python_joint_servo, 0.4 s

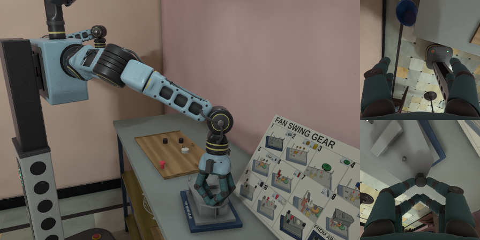R joints 37 100 -74 63 108 -65 26, 227 -724 98, -12 -6 -99, 44 -90 0, 16, tips 18 -14 130, 19 18 131, -19 5 127, -19 -5 127. L joints 113 89 -96 129 -78 103 -48, 342 334 298, 0 0 -100, 0 -100 0, 112, tips 19 66 131, 19 -66 131, -19 -66 131, -19 66 131. Torso joints 743. Base. Camera -240 -1246 555, 54 78 -31, 82 -57 -1
right.servo_j([0.642, 1.737, -1.293, 1.108, 1.883, -1.136, 0.455])
right.gripper.move(0.016)
right.move_thumb(0.018, -0.014, 0.130)
right.move_index(0.019, 0.018, 0.131)
right.move_middle(-0.019, 0.005, 0.127)
right.move_ring(-0.019, -0.005, 0.127)
left.servo_j([1.979, 1.549, -1.669, 2.252, -1.363, 1.805, -0.844])
left.gripper.move(0.112)
left.move_thumb(0.019, 0.066, 0.131)
left.move_index(0.019, -0.066, 0.131)
left.move_middle(-0.019, -0.066, 0.131)
left.move_ring(-0.019, 0.066, 0.131)
torso.move(0.743)
base.move(0.000, 0.000, 0.000)

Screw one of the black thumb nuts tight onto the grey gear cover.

right.servo_j([0.614, 1.693, -1.255, 1.003, 2.025, -1.247, 1.470])
right.gripper.move(0.001)
right.move_thumb(0.018, 0.006, 0.119)
right.move_index(0.019, -0.015, 0.113)
right.move_middle(-0.019, -0.016, 0.113)
right.move_ring(-0.019, 0.016, 0.113)
left.servo_j([1.979, 1.548, -1.669, 2.252, -1.363, 1.805, -0.843])
